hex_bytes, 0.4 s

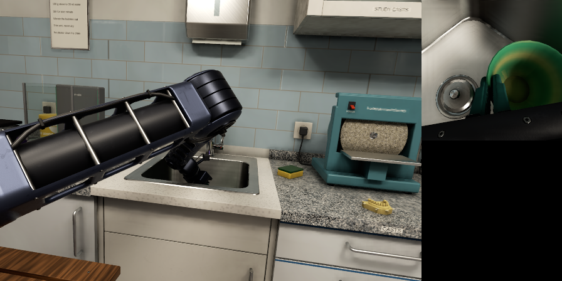R 26 421 1054, 59 74 34, 65 -19 -73, 6. Camera 499, 1 19 98, 100 -6 0

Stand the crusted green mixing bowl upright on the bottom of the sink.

800800800800800800A79
